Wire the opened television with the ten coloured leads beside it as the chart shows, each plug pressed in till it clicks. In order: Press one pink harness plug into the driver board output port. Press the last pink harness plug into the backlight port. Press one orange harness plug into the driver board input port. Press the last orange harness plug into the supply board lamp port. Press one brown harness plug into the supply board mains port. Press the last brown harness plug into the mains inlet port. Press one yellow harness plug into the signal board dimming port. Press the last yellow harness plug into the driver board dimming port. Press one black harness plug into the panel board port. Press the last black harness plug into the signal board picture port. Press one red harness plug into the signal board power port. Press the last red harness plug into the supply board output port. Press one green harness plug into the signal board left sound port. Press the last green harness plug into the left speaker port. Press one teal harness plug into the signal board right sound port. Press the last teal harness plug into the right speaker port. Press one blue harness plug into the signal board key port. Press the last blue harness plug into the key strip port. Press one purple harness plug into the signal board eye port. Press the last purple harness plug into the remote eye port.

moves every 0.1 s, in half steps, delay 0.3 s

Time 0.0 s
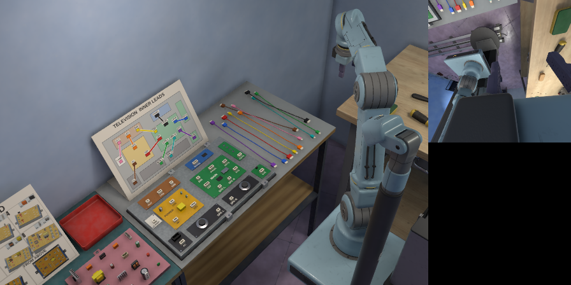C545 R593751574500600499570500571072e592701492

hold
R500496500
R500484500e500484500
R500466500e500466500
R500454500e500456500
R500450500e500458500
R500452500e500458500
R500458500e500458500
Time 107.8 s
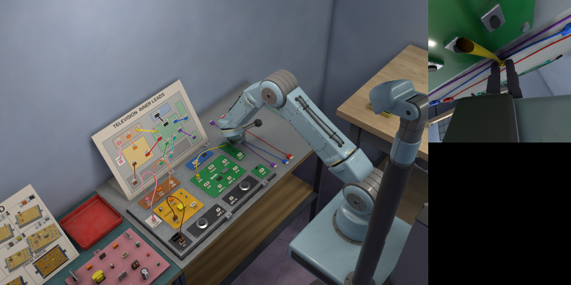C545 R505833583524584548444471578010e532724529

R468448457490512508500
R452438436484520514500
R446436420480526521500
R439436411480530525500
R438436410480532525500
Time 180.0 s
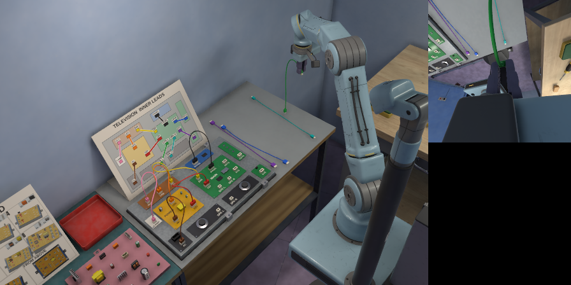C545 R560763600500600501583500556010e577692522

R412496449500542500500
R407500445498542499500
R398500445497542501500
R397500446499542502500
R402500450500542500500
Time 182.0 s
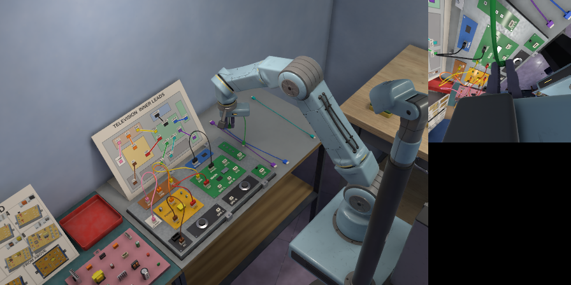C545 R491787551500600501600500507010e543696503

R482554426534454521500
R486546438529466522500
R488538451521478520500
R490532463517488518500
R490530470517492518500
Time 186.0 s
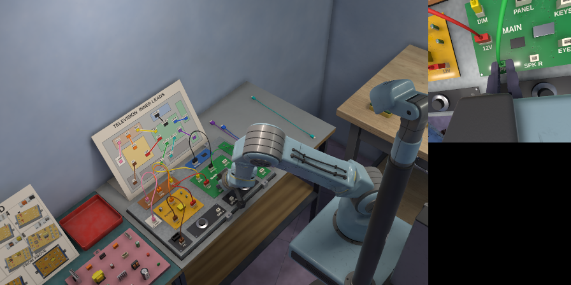C545 R480824517457579543570499572010e515712457

hold
hold
hold
R500500500500500500510
hold
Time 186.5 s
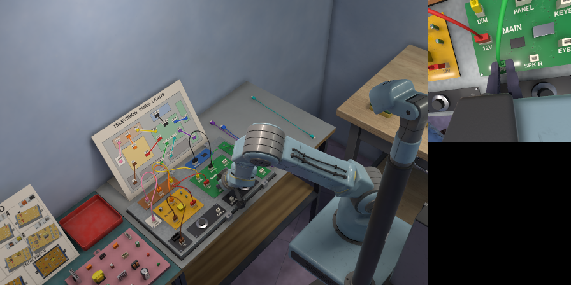C545 R480824517457579543570499572010e515712457

hold
hold
R501500498
R503496495
R510486487498496496500
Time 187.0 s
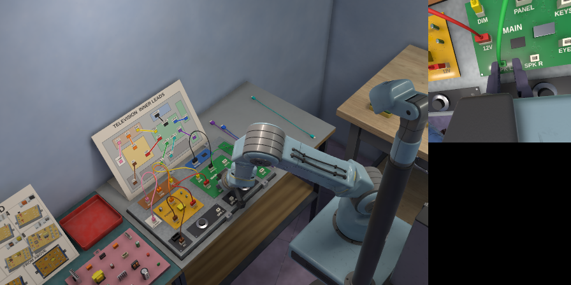C545 R480824517457579543570499572020e515712457

R519466476494492494500
R527450472490484489500
R531444477486476484500
R527454491485472482500
R516472505489476484500
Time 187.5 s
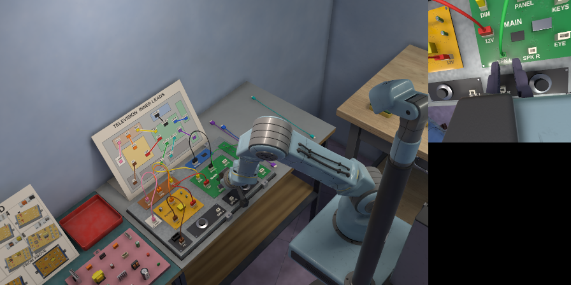C545 R483819513458582539566499575020e520707458

R506490513494482487500
R502498515493484489500
R504498516493484489500
R505496519495484490500
R502500520496484488500
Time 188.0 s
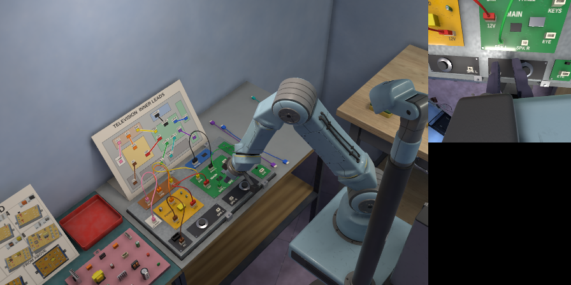C545 R488811512464591522549498587020e536693476

R503502525494482487500
R504502528494482487500
R502502527494482487500e522516567
R501504529494478482500e516520559
R504506543494468475500e514532574
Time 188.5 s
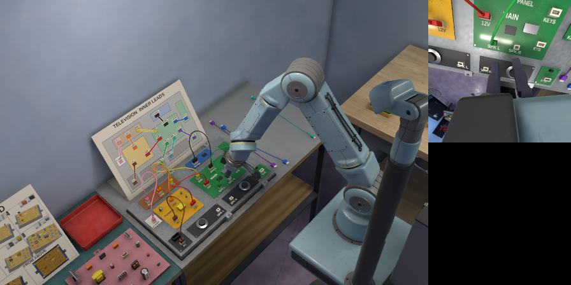C545 R489811518472595512535498594020e544693498

R508508559494460468500e509542578
R509510566496458465500
R507514565499456464500
R508514568503456464500
R509516573505456465500
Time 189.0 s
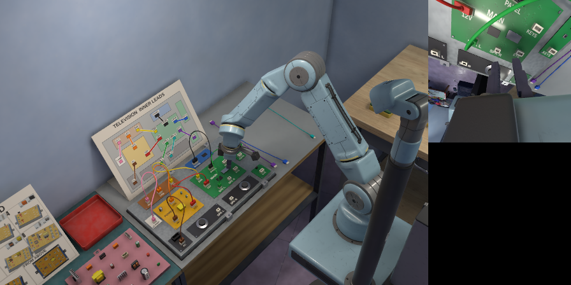C545 R490812530493600502507499600020e549700517

R507518572507456465500
R507518572512458465500
R506516571515458467500
R505514569516460470500
R504510559515466476500
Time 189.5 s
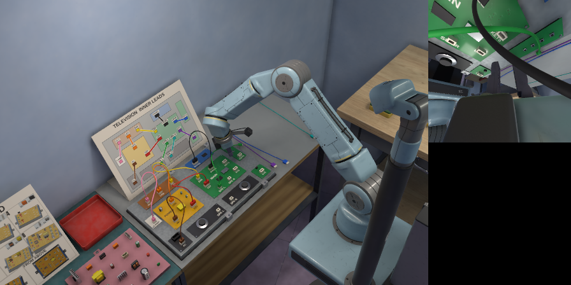C545 R492816549524597509466500594020e541713526

R502508546512474484500
R502506532509482489500
R501504517507490493500
R499500506504494498500
hold
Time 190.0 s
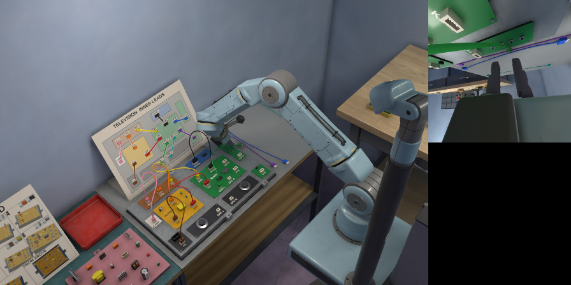C545 R493819565539587529440500580020e531722525

hold
hold
R506506501495500501500
R513512506489500503500
R522518511482498503500
R525520513479498504500
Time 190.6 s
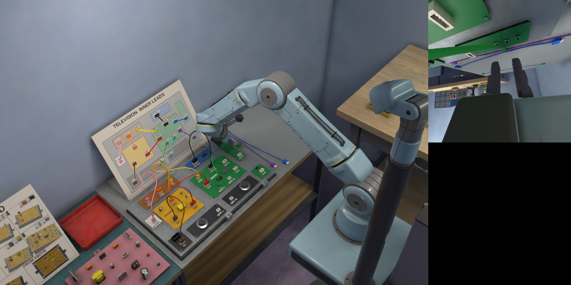C545 R493819567540586533437500577020e530723525

R523518512482498503500
R515512509486498503500
R507506504492500502500
R503502502
hold
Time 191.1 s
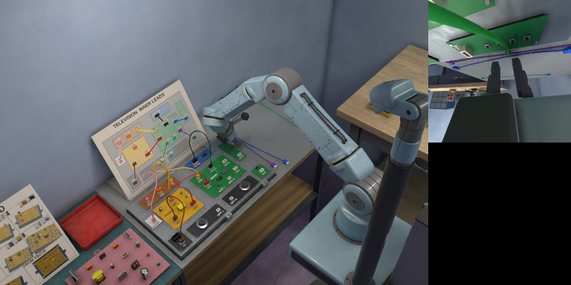C545 R499824569537591520435510576020e535724532

hold
R504506505
R509512512499500497500
R516520519498498496500
R517524522498498496500
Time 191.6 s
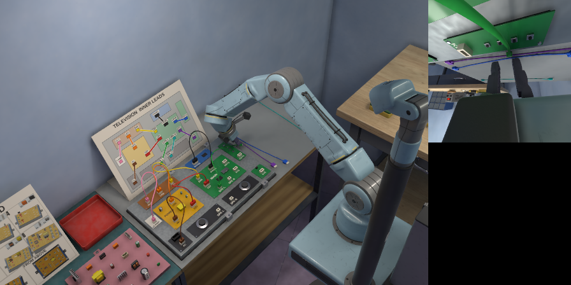C545 R500825570537592517435512575020e537725533

R513524517
R508522510498500499500
R504514505
R502508501
hold
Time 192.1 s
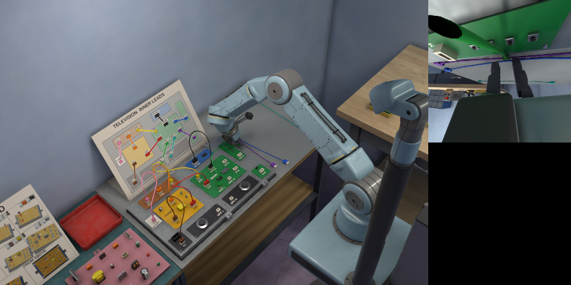C545 R503830574539591516435515575020e537729537

R498502499
R500500500500500500480
R500500500
hold
hold
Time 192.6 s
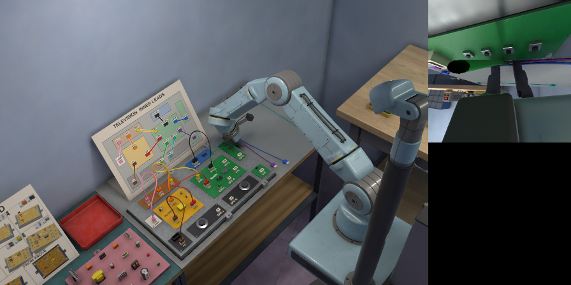C545 R503832574539591515435515574020e537731537

hold
hold
hold
hold
R499490495
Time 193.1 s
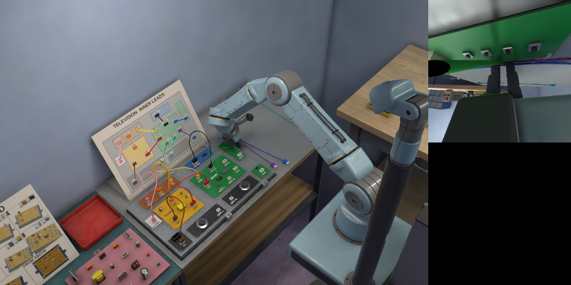C545 R503832575539591515435515574010e537731537

R498478487500502500500
R496460467497508505500
R492444444494518510500e528448484
R491434419491528515500e538436481
R488432401489536522500e544430473
R488430392489542526500
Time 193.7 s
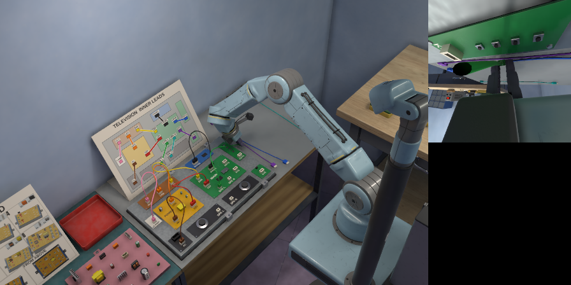C545 R503828571538592513437515576010e538727535

R488430389489544526500
R486434396491542527500
R484438396494542529500
R482446402496544530500
R476460413498546529500
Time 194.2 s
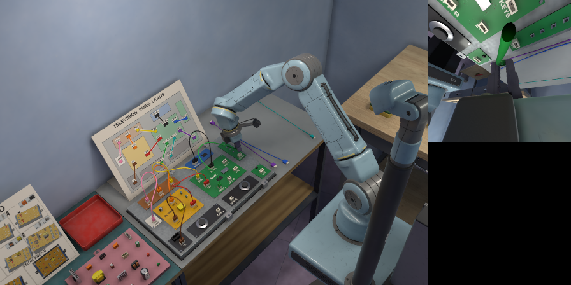C545 R500809545520598496462511592010e550708527

R470476426502548532500
R469486432504546533500
R471494445506542529500
R473500453508538526500
R477504460508532521500
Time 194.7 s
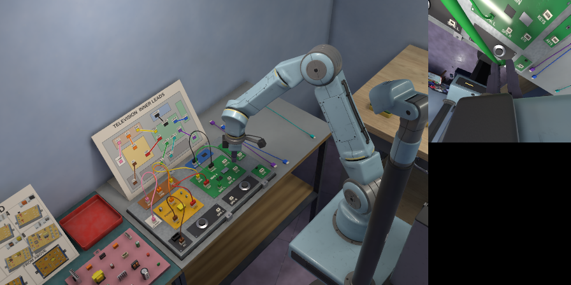C545 R494797520489599493501507600010e560692512

R484506469507524516500
R489508479505516510500
R493510481505514508500
R493510481505514508500
R493510481505514508500
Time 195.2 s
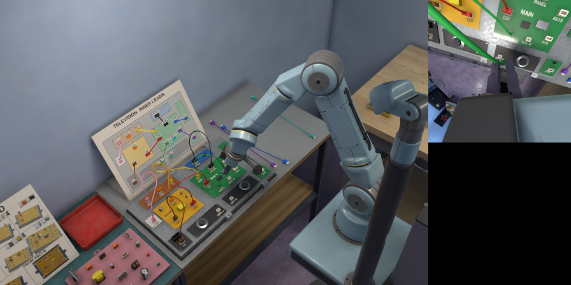C545 R487797508467594506531505595010e556686495

R493510481505514508500
R494512480505512508500
R494514480505512508500
R494516480505512508500
R494518480506512506500
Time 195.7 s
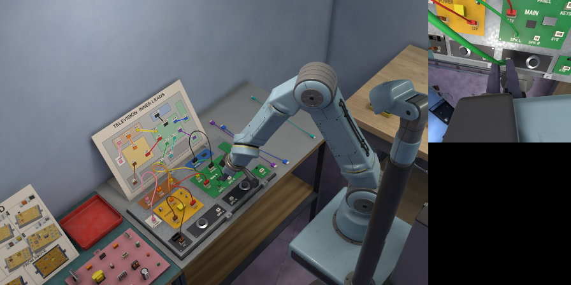C545 R485800503461591515543503590010e549686480

R495518481506512506500
R494516482506512506500
R495518481507512507500
R492532471509518508500e460536415
R488544462512524512500
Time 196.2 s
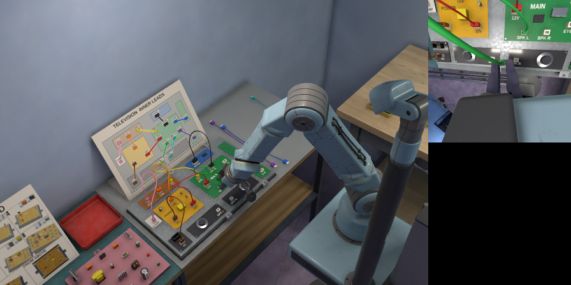C545 R484804498457587524553502585010e541689463

R487548468512522512500
R486548480511516509500
R487540494507510504500
R490528501
R495514504
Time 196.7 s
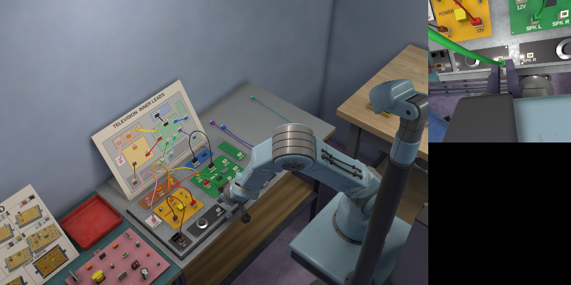C545 R481813490455580539566501575010e531701439

R498506503
hold
hold
hold
R498502499
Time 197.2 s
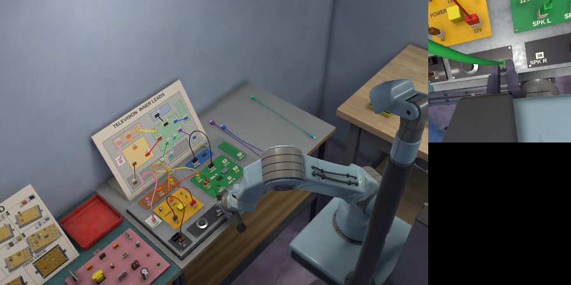C545 R479820490456578544570500572010e525709434

R498506499
R498508499
R498506499
R500508500
R500510500
R500510500
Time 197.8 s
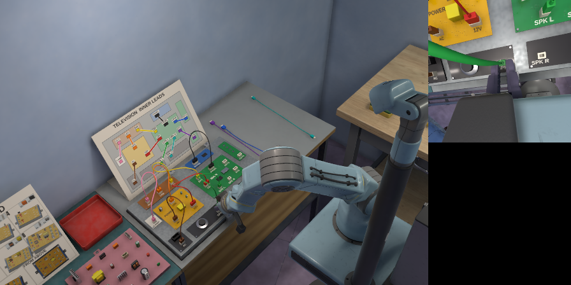C545 R478821490456578543570500572010e524710434

R500510500
R500510500501500498500
hold
hold
hold
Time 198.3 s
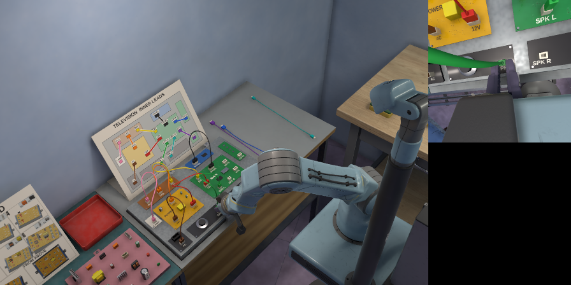C545 R478822490455578544570500572010e523711434

R498510499
R498512499
R498514499
R498514499
hold
hold
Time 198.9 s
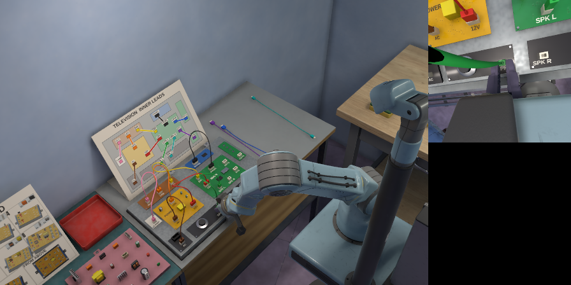C545 R478823490456578545570499572010e522712432

R500506500
R500504500
hold
hold
R500500500500500500500
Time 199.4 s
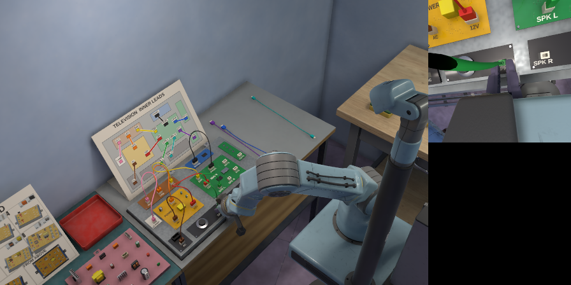C545 R478824490456578544570499572010e522713433

hold
hold
hold
R500500500500500500510
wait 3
R501498498
R503496495498500499500
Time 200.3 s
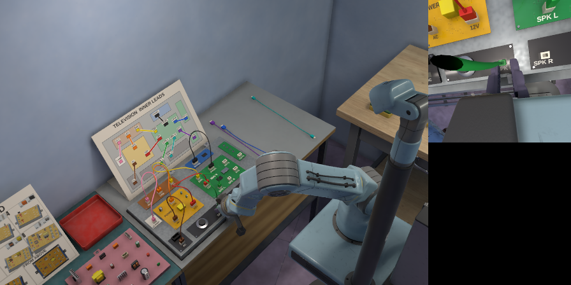C545 R478824490456578544570499572020e522713433

R510484487495500497500
R521464478493500493500
R532448475488500488500
R546444486482502480500
R554454507479502478500
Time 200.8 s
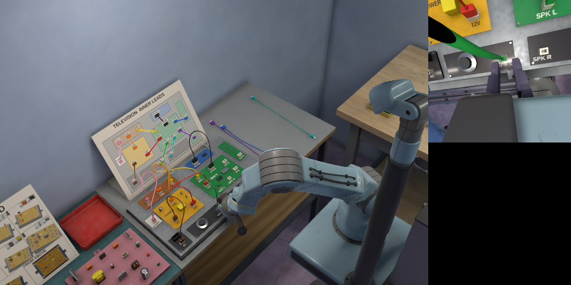C545 R480821488457580542570500572020e524710433

R551476531479502480500
R548492548483502482500
R547498554483502482500
R548500555483500482500
R545504558484500483500e515488591
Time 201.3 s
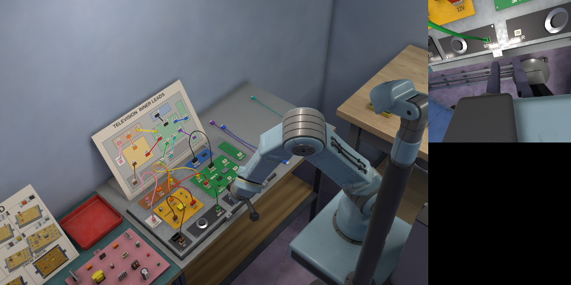C545 R493810489472592529571500571020e538693448

R545504558484502483500e512496576
R554504568479502480500e512500576
R566506585474502477500e509506581
R570508592473502474500e505514585
R575510595473502474500e501520590
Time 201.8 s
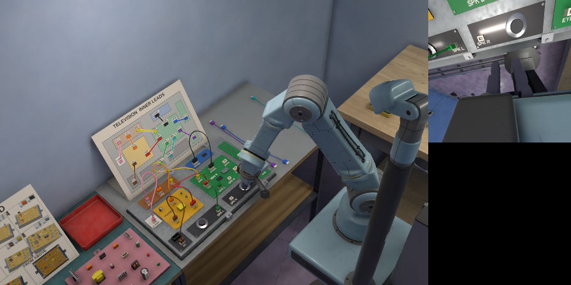C545 R506811504488598514572499570020e542688473

R577512596472502473500
R575516595472502473500
R574520594473502474500
R577522596473502474500
R576524594473502474500
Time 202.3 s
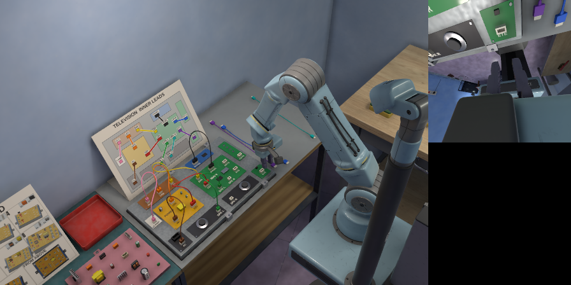C545 R525813530511599488573500568020e544693497

R575524592475502475500
R575524595472502476500
R574524594472502476500
R574524594474502477500
R573522591474502477500
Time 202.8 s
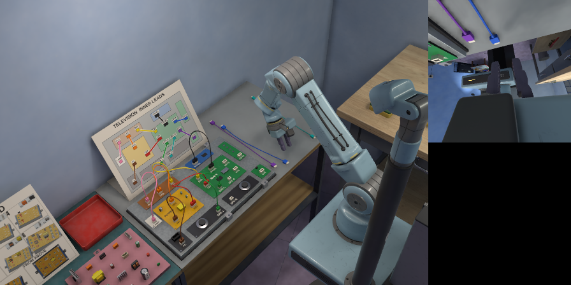C545 R546819556533587464574500567020e542709522

R565520582476502478500
R553518567480502483500
R539512547487502487500
R526508530491500492500
R511504516
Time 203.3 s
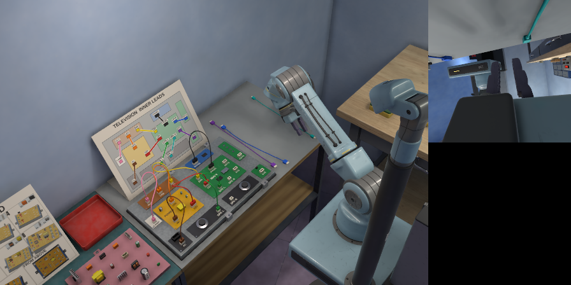C545 R565825580548568444576500565020e546734546

hold
hold
hold
R501500498
R506504494
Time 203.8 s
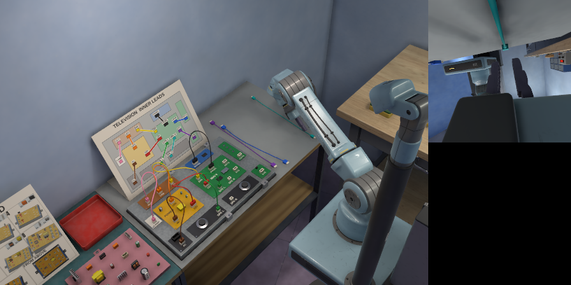C545 R570826586551562440576500565020e549744552

R511510490498500499500
R518518485
R522524483499500497500
R516524486
R507522493
R504516498
